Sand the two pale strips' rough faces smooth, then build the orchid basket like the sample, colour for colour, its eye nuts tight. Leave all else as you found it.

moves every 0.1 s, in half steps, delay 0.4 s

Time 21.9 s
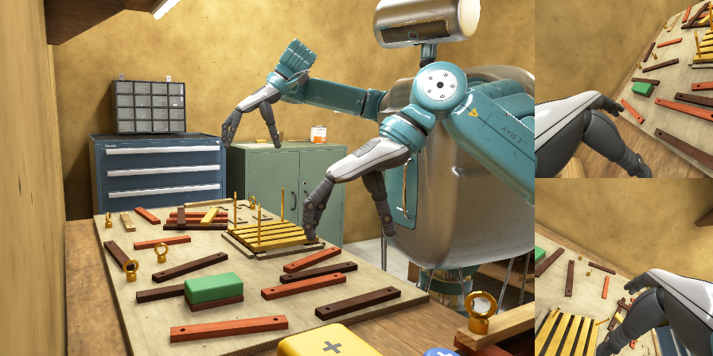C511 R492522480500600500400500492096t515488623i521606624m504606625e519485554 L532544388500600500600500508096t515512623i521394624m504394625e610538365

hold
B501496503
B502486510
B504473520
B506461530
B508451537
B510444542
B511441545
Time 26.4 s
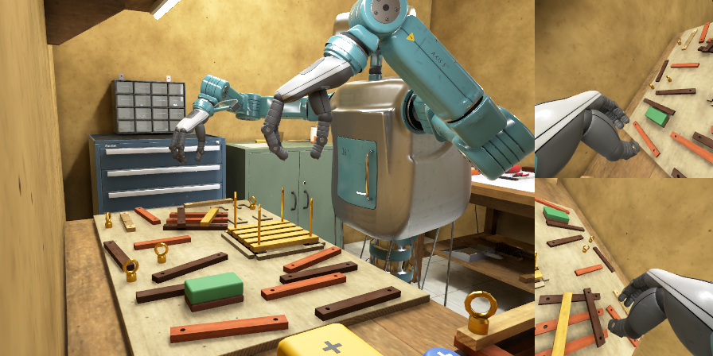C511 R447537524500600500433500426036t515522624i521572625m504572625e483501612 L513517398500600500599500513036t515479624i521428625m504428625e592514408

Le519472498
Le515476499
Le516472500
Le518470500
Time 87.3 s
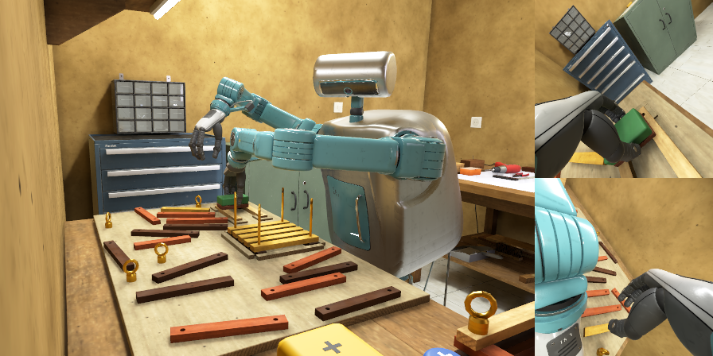C511 R456537543500600500433500426036t515521624i522572626m504572626e489502631 L475573556501600500547499412044t515482624i521424625m504424625e515524469

L546506402e544500403
L531506435e532500439
hold
hold
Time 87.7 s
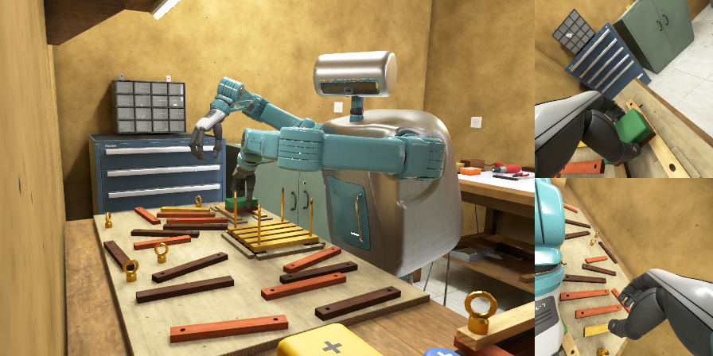C511 R456537543500600500433500426036t515521624i522572626m504572626e489502632 L485573542499600500547501412044t515482624i521424626m504423625e519522452

L500506498
L495506503
L472506535
L446506570
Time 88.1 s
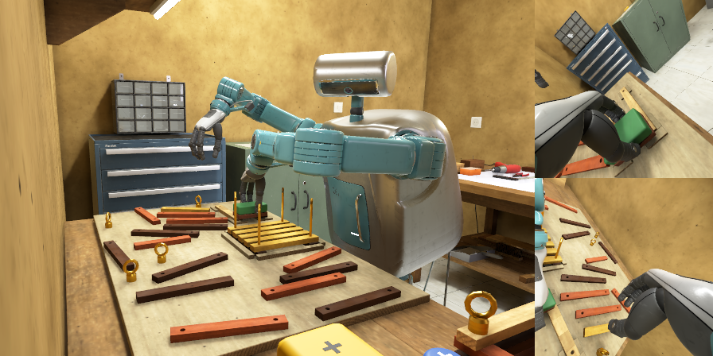C511 R456537543500600500433499426036t515521624i522572626m504572626e489502632 L491573529499600500547501412044t515482624i521424626m504423625e526522439

L436506594
L443506600e462506608
L451506604e472504610
L459506591e482506600
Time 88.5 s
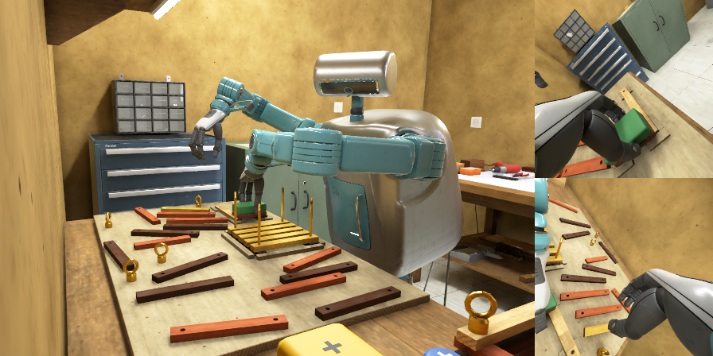C511 R457537543500600500433500426036t515521624i522572626m504572626e489502632 L489573531500600500547500412044t515482624i521424626m504423625e524522442

L500506529t503475494m499507498
L542506456
L561506411
L557506398i500517496m500508498e533490388
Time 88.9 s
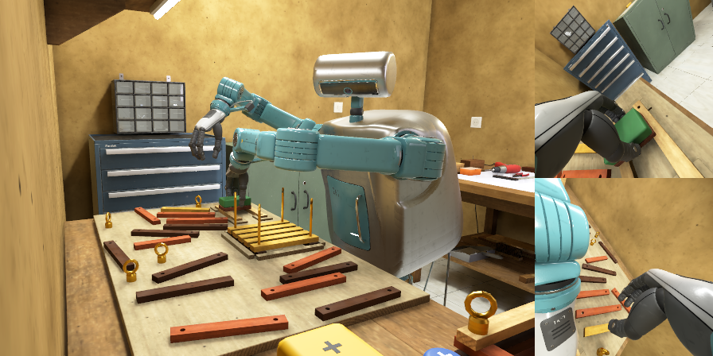C511 R456537543500600500433500426036t515521624i522572626m504572626e489502631 L477573551501600499547499412044t515482624i521424625m504424625e516523464

L551506397t502476494i500518496
L546506402
L530506437t502475494m501509498
L512506474
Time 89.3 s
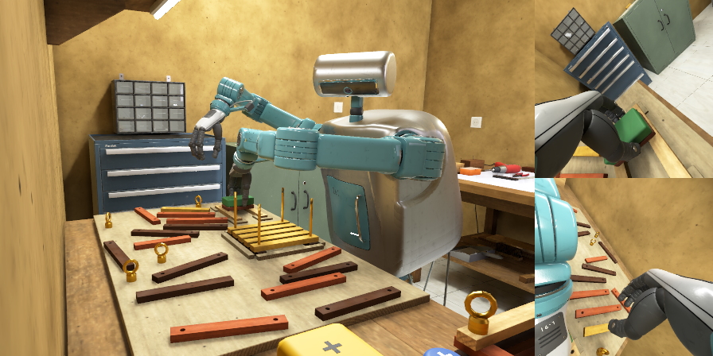C511 R456537543500600500433500426036t515521624i522572626m504572626e489502632 L482573548499600500547500412043t516481624i521423626m503423625e518523458

hold
hold
L472506535
L443506571
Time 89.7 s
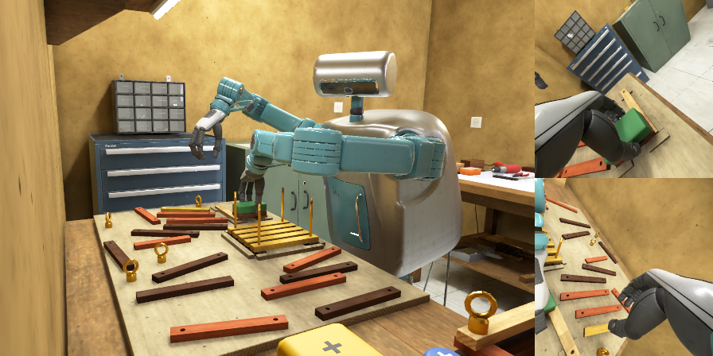C511 R456537543500600500433500426036t515521624i522573626m504572626e489502632 L491573529499600500547501412043t516481624i521423625m504423625e525522440

L434506596e454506605
L443506600e464502607
L449506603e471508614
L461506594e482510600
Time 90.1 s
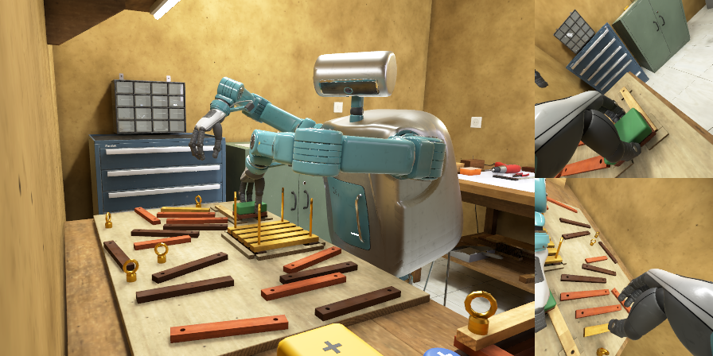C511 R457537543500600500433500426036t515521624i522573626m504572626e489502632 L489573531500600500547500412043t516482624i522424625m504423625e524522442

L502506529e497502522
L543506454e512492437
L559506409e524488393
L557506400
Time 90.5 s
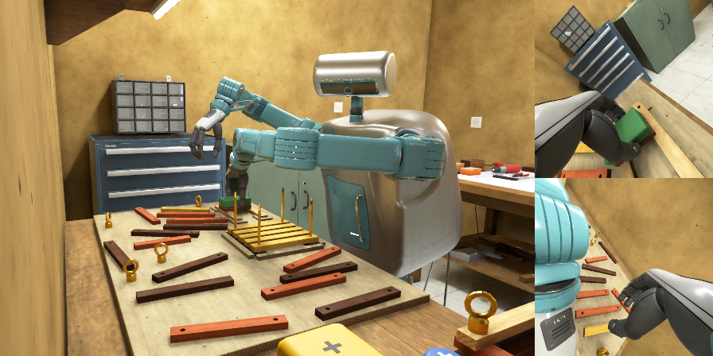C511 R457537543500600500433500426036t515521624i522573626m504572626e489502631 L477573551501600499547499412043t516482624i521424625m504424625e516523464

L551506399
L546506402
L531506435
L512506474
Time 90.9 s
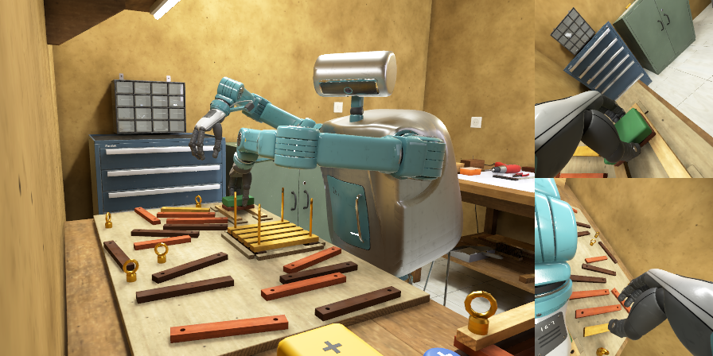C511 R456537543500600500433499426036t515521624i522573626m504572626e489502632 L482573547499600500547500412043t515482624i522424625m504423625e518522458

hold
hold
L500480498
L499450496e504468499
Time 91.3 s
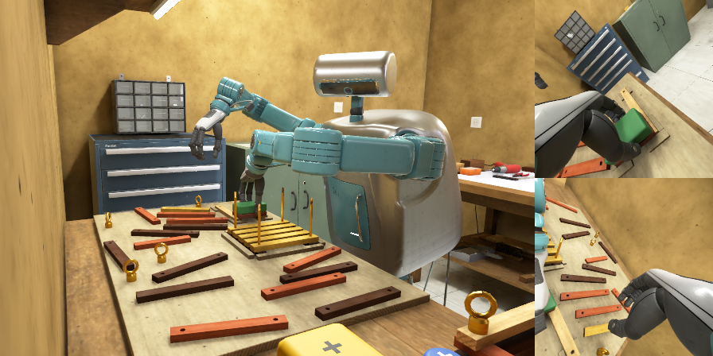C511 R457537543500600500433499426036t515521624i522572626m504572626e489502632 L491573529499600500547501412043t516482624i522424625m504423625e525522440

L497414485e512454492
L497394469t501475494e523448480
L496392444
L493404419
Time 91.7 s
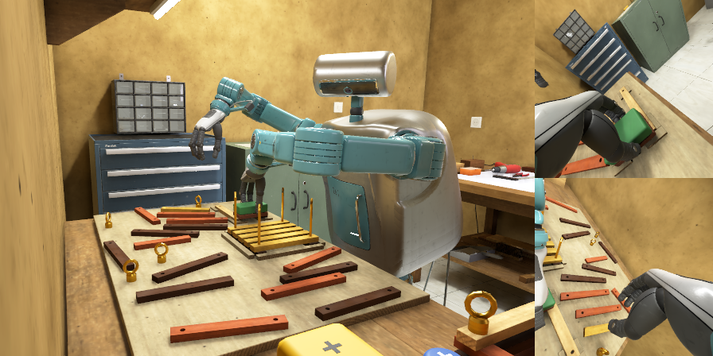C511 R456537543500600500433500426036t515521624i522572626m504572626e489502632 L491572529500600500547500412043t516482624i522424625m504423625e526521439

L492422398500502500500
L490438385
L490456377e553502446
L490470371e554508448
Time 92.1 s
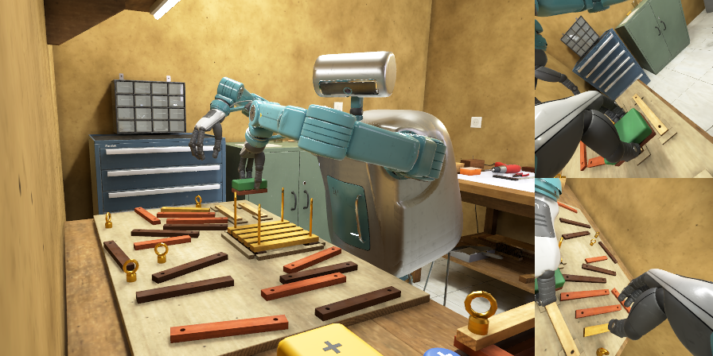C511 R456537543500600499433499426036t515521624i522573626m504572626e489502632 L490551522500600500547500412043t515482624i522424625m504423625e530512435

L488480368e551514454
L488488368e545520461
L488496368498502498500e542516468
L490500367
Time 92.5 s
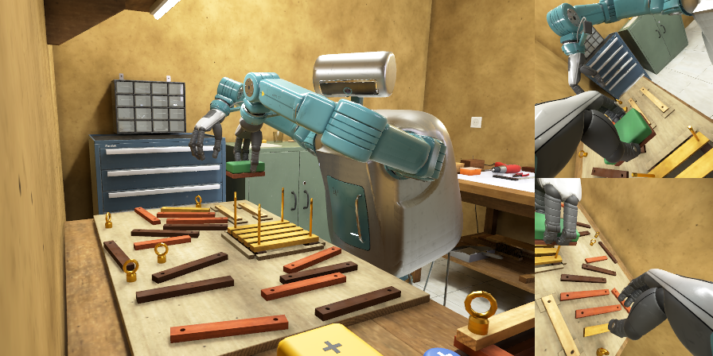C511 R456537543500600499433499426036t515521624i522572626m504572626e489502632 L489538499500600500546500411043t515482624i522424625m504423625e541511423

L490506367
L488512368
L488518370
L489526373e507508495
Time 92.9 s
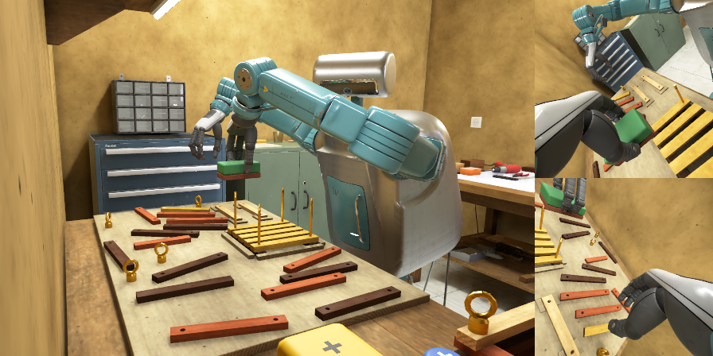C511 R456537543500600499433500426036t515521624i522572626m504572626e489502632 L486534471500600500545500411043t515482624i522424625m504423625e551514415

L491540375498502500500e498508500
L490552379e491512504
L490572389e484520507
L491586404
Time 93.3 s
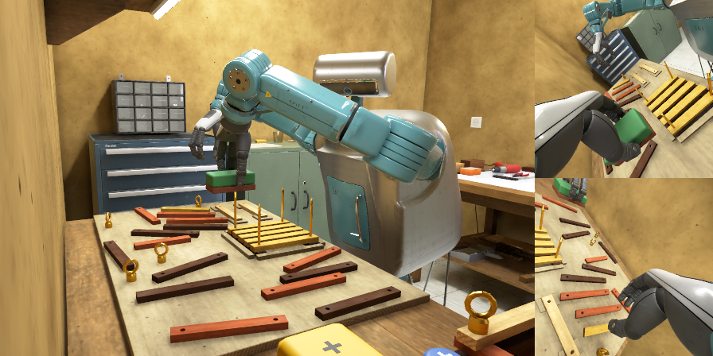C511 R456537543500600500433500426036t515521624i522572626m504572626e489502632 L484536443500600500545500411043t515482624i522424625m504423625e556518411

L493600429
L494606452
L495590474
L498568489
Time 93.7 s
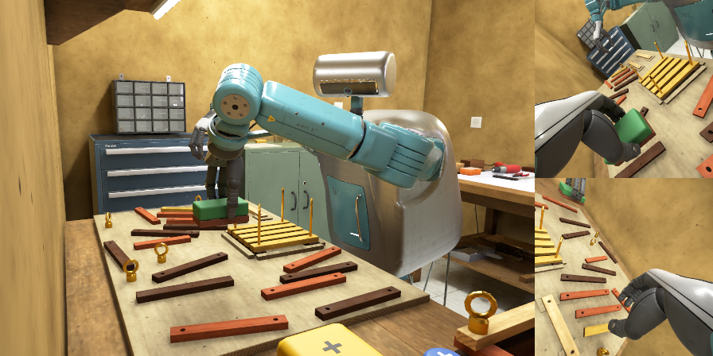C511 R456537543500600500433500426036t515521624i522573626m504572626e489502632 L483547417500600501544501410043t515482624i522424625m504423625e554521412

L500548498
L500534500
L500518500
hold
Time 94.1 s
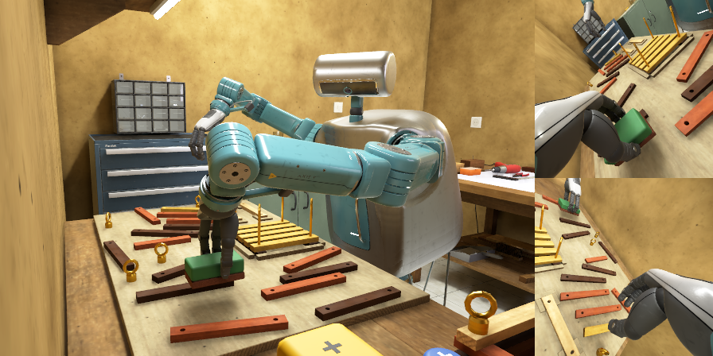C511 R456537543500600500433500426036t515521624i522572626m504572626e489502632 L482568406500600500544500410043t515482624i522424625m504423625e551529413

hold
hold
Lt501487498i499508499m500504499
Lt499500500i500501500m500501500
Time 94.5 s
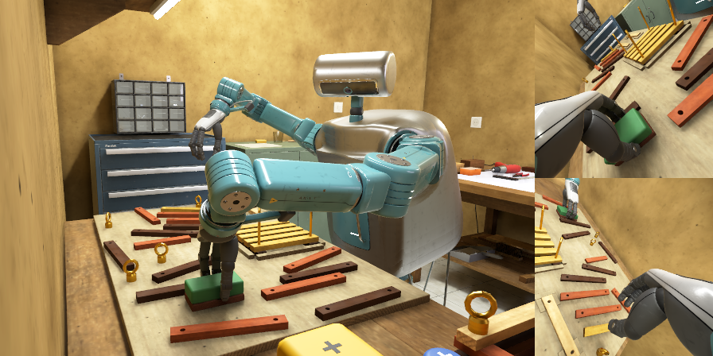C511 R456537543500600500433500426036t515521624i522573626m504572626e489502632 L482575406500600500544500410043t515482624i522424625m504423625e552532413

Lt500501500i500499500m500499500
Lt500501500i500498500m500498500
Lt500501500i500498500m500497500
Lt500502500i500497500m500497500
Lt500507500i500494500m500494500
Li500495500m500496500
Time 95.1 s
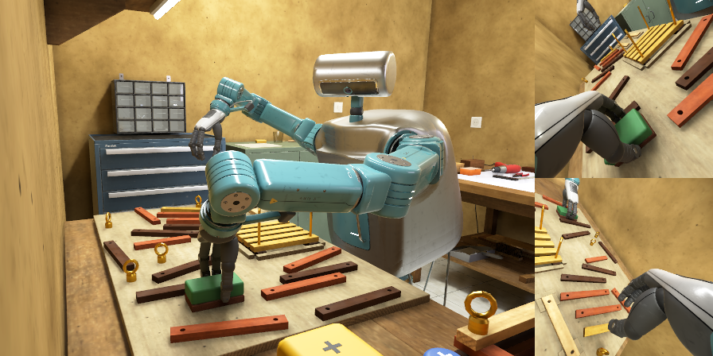C511 R456537543500600500433500426036t515521624i522572626m504572626e489502632 L482575406500600500544500410047t515484624i521423625m504422625e552532413

Lt500504500
hold
L500486500t501493500i500506500m500506500
L500458500t501487500i500512500m500511500
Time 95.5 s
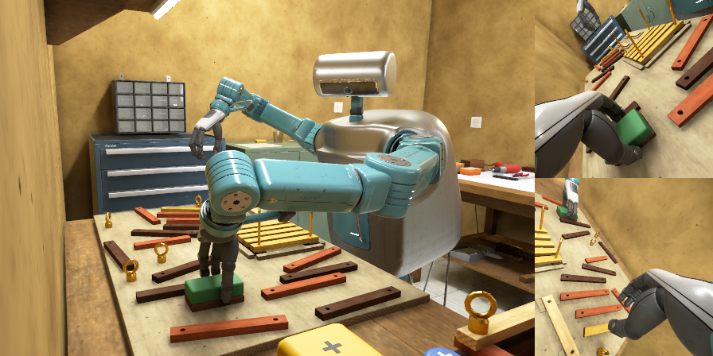C511 R456537543500600500433500426036t515521624i522573626m504572626e489502632 L482575406500600500544500410057t515489625i521417625m504417625e552532413

L523446499t500492500i500508500m500508500e526474483
L566458496500498500500t500493499m500502499e581486458
L606476493t501480495i499513497m500506498e624498448
L626486493502496500500t500501500i500502500m500501500
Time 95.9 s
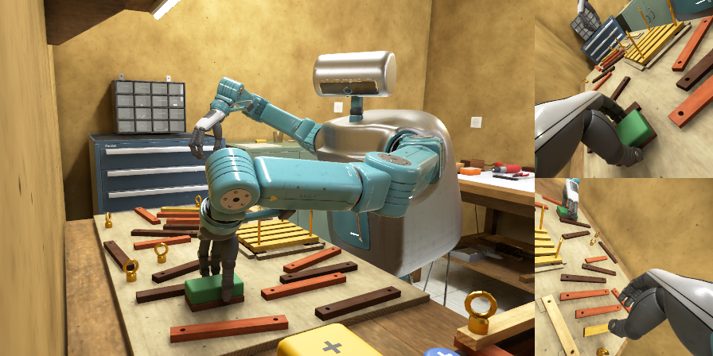C511 R456537543500600500433500426036t515521624i522573626m504572626e489502632 L482573406500600500544500410053t515487625i521419625m504419625e552532413

L634496495502496500500t500501501i500501500
L637500493502496500500t501493499i500505499m500503500
L637504493502496498500t500501500i500499500m500500501
L631510492502494498500t500504501i500497501m500501501
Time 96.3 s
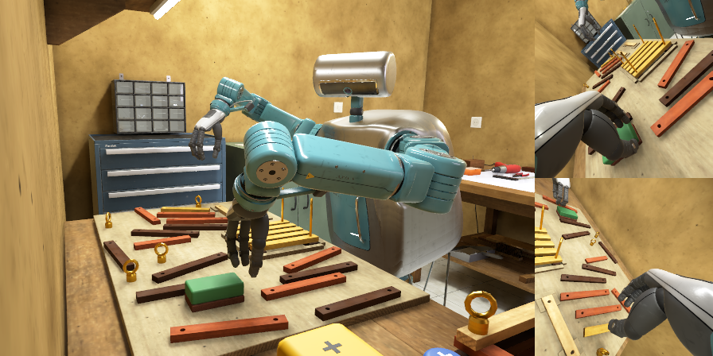C511 R456537543500600500433500426036t515521624i522572626m504572626e489502632 L498565405500600499545499411026t516471622i521432624m504427624e566529406

L612514494
L583520496500498498500m500501500
L550522497500498498500
L521514498
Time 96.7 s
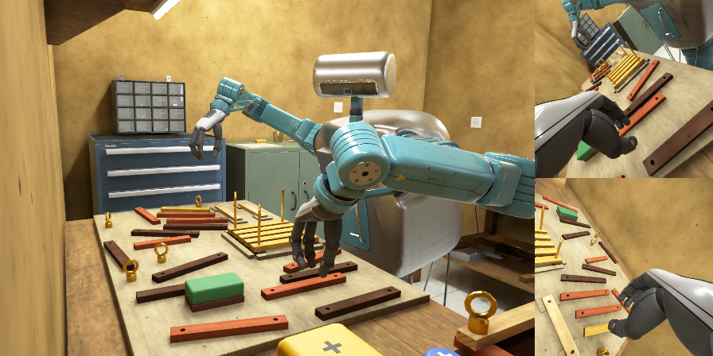C511 R456537543500600499433500426036t515521624i522572626m504572626e489502632 L526565404500600500548500412027t516472623i521432624m504428625e596530402

hold
L500500500
hold
L500508498
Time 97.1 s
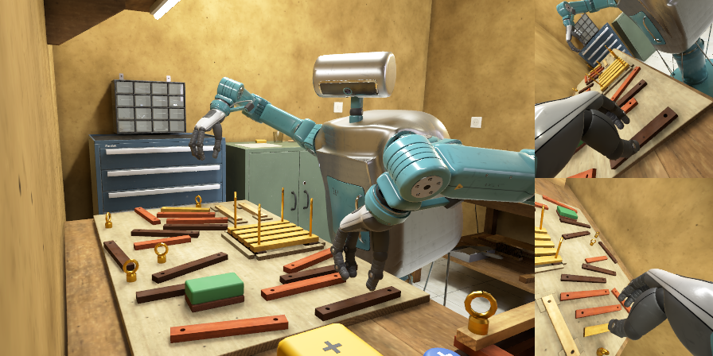C511 R456537543500600500433500426036t515521624i522573626m504572626e489502632 L541569403500600500550500414034t515477625i521429625m504428626e614528406

L500524498
L498536498
L498540500
L498532500t500494500i500505500m500505500
L500518500t500488500i500511500m500511500
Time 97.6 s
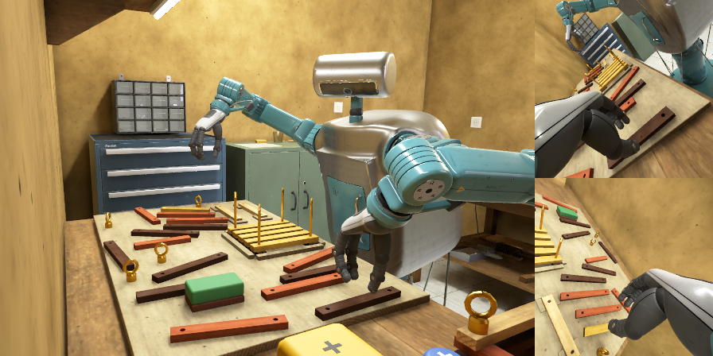C511 R456537543500600500433500426036t515521624i522573626m504572626e489502632 L541571403500600500550500414034t515477625i521429625m504428626e615528406

Lt500493500i500507500m500507500
L502502500t500494499i500504499m500502499
L500502500t501490497i500505498m500502499
Lt501485495i500508497m500504498
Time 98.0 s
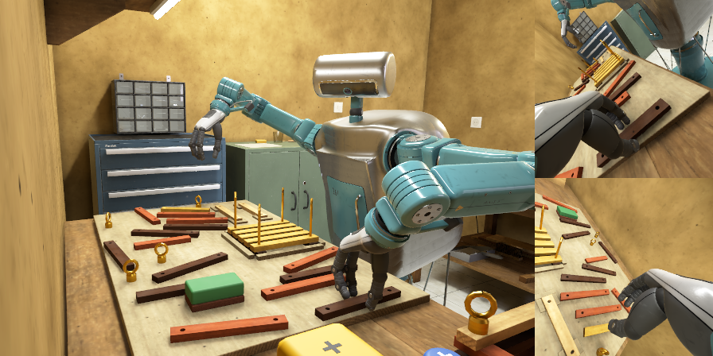C511 R456537543500600500433500426036t515521624i522572626m504572626e489502632 L541578402500600500550500414028t516474625i521432626m504431626e615528406

hold
Li499510497m500506498
hold
L500490500500502500500
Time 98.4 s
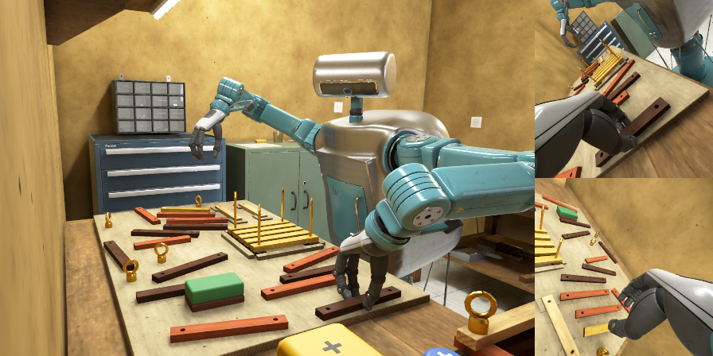C511 R456537543500600500433500426036t515521624i522573626m504572626e489502632 L541578402500600500550500414018t516469624i521436625m504435625e615528406

L500468500500506500500
L499440506500516500500
L495416521500532500500
L489406543500544500500
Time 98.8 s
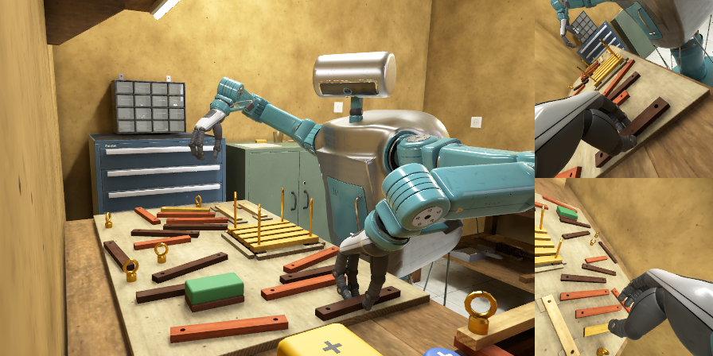C511 R456537543500600500433500426036t515521624i522573626m504572626e489502632 L541578402500600500550500413017t516469624i521437625m504436625e615528406

L481410567500550500500
L478422589500554500500e431492487
L475438603500556498500e426486490
L474452611502556498500
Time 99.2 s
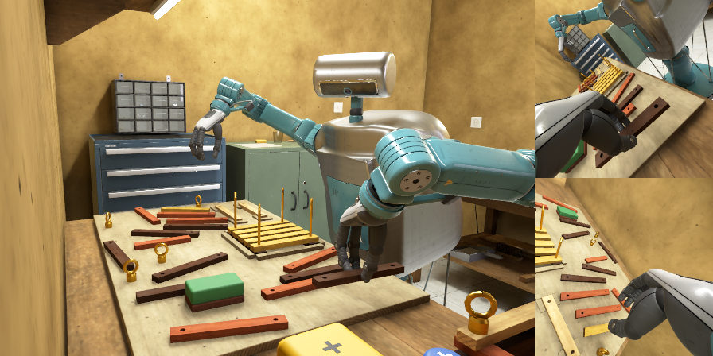C511 R456537543500600500433500426036t515521624i522573626m504572626e489502632 L540564405500600500535500406017t516469624i521437625m504436625e612528405

L471464614502554498500
L470472618502554500500
L471478621502554500500
L471486621502554500500e388484524
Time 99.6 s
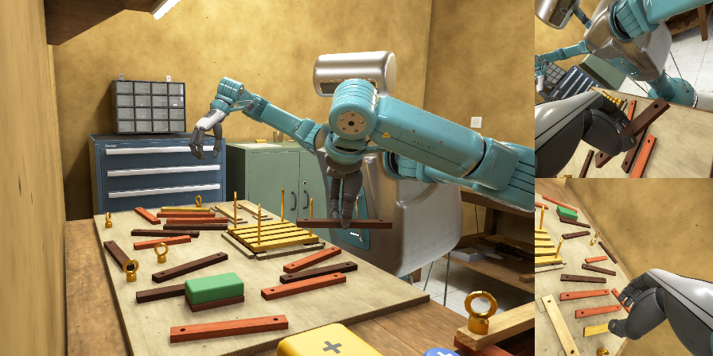C511 R456537543500600500433500426036t515521624i522572626m504572626e489502632 L536549425500600499496499400017t516469624i521437625m504436625e598527402

L471490621500554500500e381482537
L471492621500556500500e376482552
L469496620502556500500e375490567
L471502614502552500500e385490577
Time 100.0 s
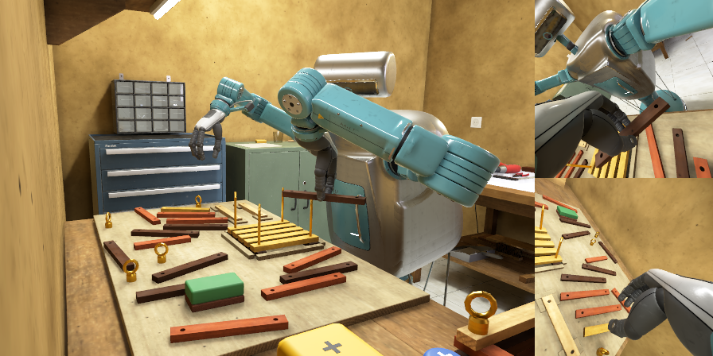C511 R456537543500600500433500426036t515521624i522573626m504572626e489502631 L529543450500600500457500410017t516469624i521437625m504436625e576525403

L475508603502544500500e403494579
L483514578502534500500e430500565
L491524543502522500500e463510537
L497526516500510500500
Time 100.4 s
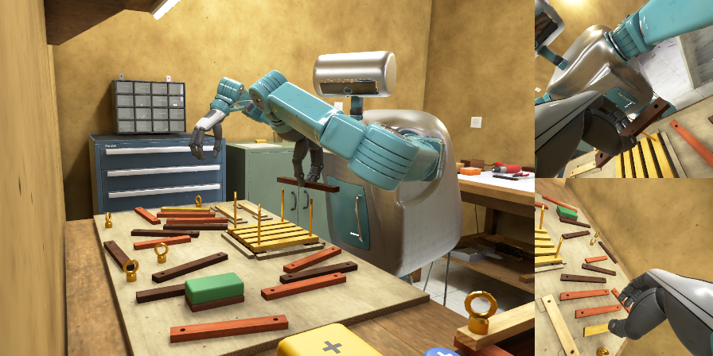C511 R456537543500600500433500426036t515521624i522572626m504572626e489502632 L523542475500600499424500435017t516469624i521437625m504436625e550521414

hold
L500504500502500500500
L498500500502500500500
hold
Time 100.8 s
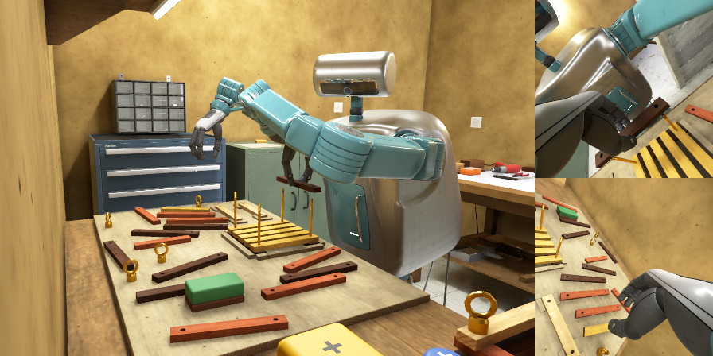C511 R456537543500600500433500426036t515521624i522573626m504572626e489502632 L520546489500600500412500453017t516469624i521437625m504436625e534521427

L500502500
L498506500500502500500
L498508498502502498500
L498508498
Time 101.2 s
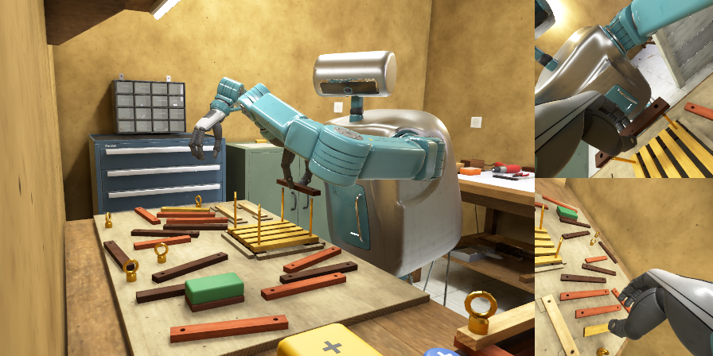C511 R456537543500600500433500426036t515521624i522572626m504572626e489502632 L520547489500600500412500453017t516469624i521437625m504436625e534522428

L500508500
L500512500
L500510500
L500506500
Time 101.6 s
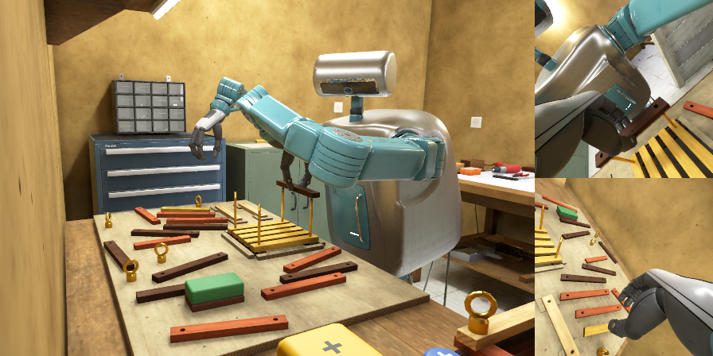C511 R456537543500600500433500426036t515521624i522573626m504572626e489502632 L519548489501600501411501454017t516469624i521437625m504436625e534523428

hold
hold
hold
L500504500498502500500
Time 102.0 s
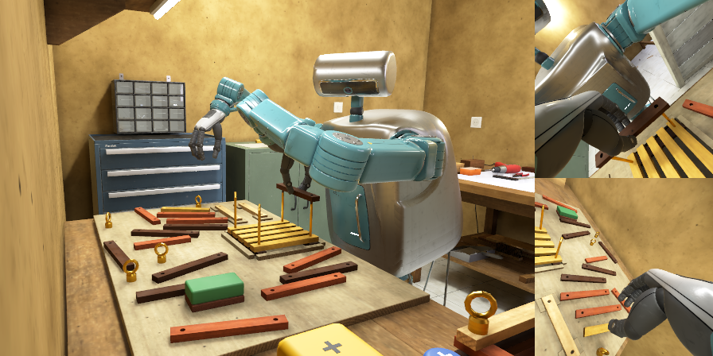C511 R456537543500600500433500426036t515521624i522572626m504572626e489502632 L519550489501600501411501454017t516469624i521437625m504436625e534525427

L500510500
L500514500
L502514500
Lt500486496
L500502500
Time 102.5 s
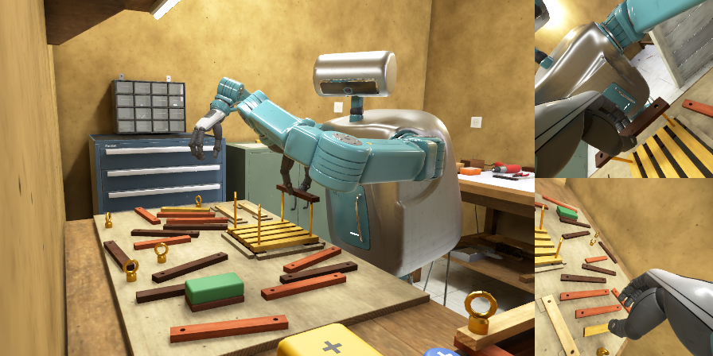C511 R456537543500600500433500426036t515521624i522573626m504572626e489502632 L519551489501600500411501455017t516469624i521437625m504436625e534525428

hold
hold
L500528500
L498554502498500500500
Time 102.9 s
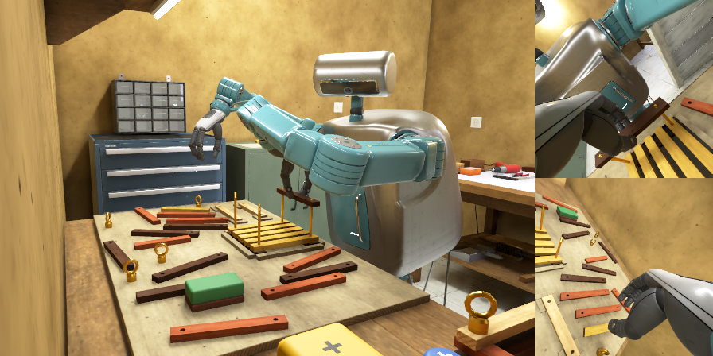C511 R456537543500600500433500426036t515521624i522573626m504572626e489502632 L520553489501600500411501455017t515469624i521437625m504436625e534526427

L500568500e503532495
L500568500e506530493
L500558500
L500544500t500489497i500507498m500504499
L500524500t500496499i500502499m500501499
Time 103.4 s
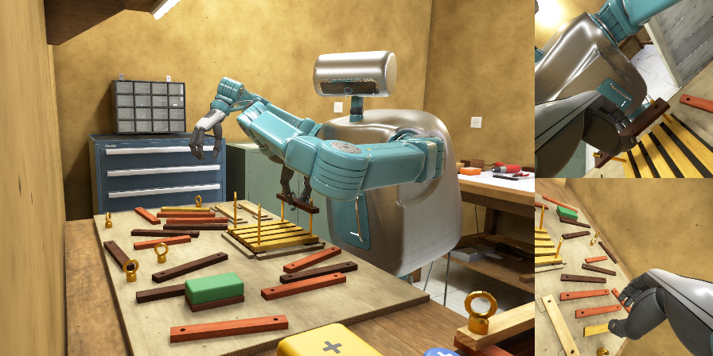C511 R456537543500600500433500426036t515521624i522572626m504572626e489502632 L519559489501600500411501455017t515469624i521437625m504436625e534530427

L500510500t500501500i500499500m500499500
L500502500t500501500i500499500m500499500
Lt500502500i500498500m500498500
Lt500502500i500498500m500497500
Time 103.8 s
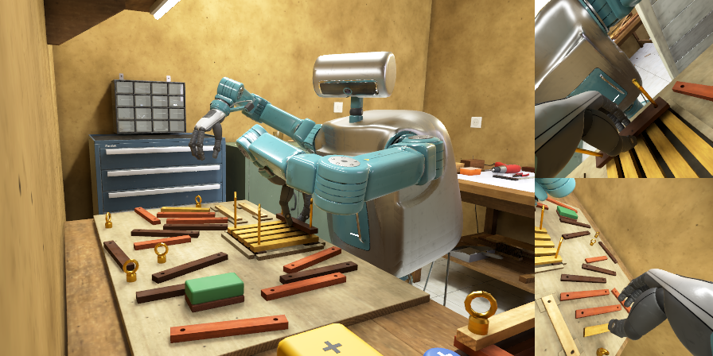C511 R456537543500600500433500426036t515521624i522572626m504572626e489502632 L519571489501600499411501455017t515469624i521437625m504436625e535536426

Lt500506500i500496500m500495500
Lt500507500m500497500
Lt500507500
R497496493t500501500i500499499m501499499 L500492500500498500500t500506500i500497500m500498500
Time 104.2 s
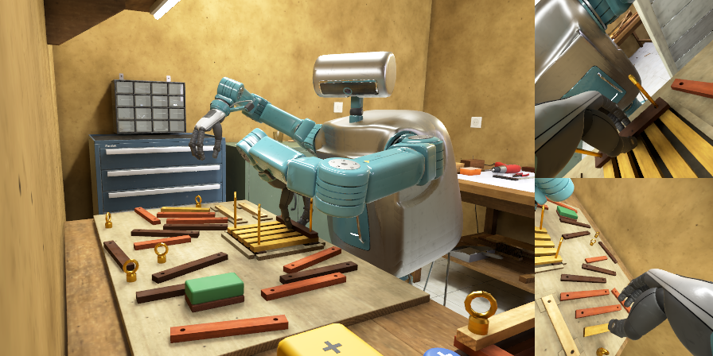C511 R456537543500600500433500426036t515521624i522572626m504572626e489502632 L519572489501600499411501455021t515470624i521435625m504435625e535536426

R491486476500492500500 L500470500500494500500t500506500i500497500m500497500
R484480451500484500500m500499500 L498446498500484500500t500502500
R473488420500478500500 L496430489500464500500t500499500
R464502396500472500500e458486405 L494424480500444500500e539454462
